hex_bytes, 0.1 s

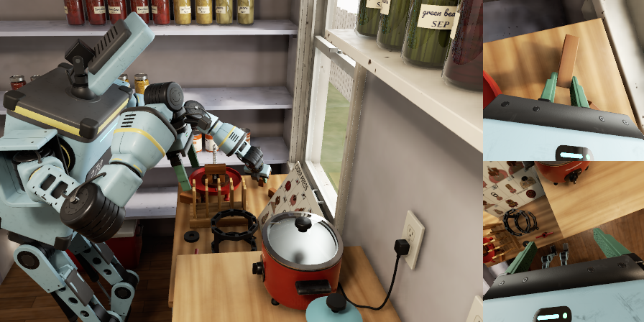R -124 514 924, 26 97 -2, -8 0 -100, 110. L 104 955 1664, 24 82 52, 91 -1 -40, 25. Base. Camera 1004, 0 46 89, 100 -1 0

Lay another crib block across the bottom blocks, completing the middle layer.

80080080080080080000087C7917627B880C877DA6800800800
